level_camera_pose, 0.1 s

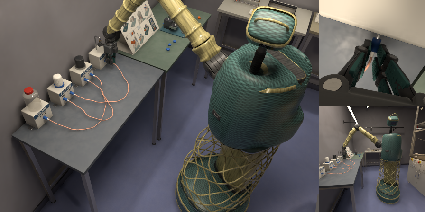R -264 1241 1556, -4 100 1, 45 0 89, 14. Camera 1298, 4 73 68, 100 -5 0
R434810639496600501545500589014

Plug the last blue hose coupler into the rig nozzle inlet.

R433810640496600501545500589000
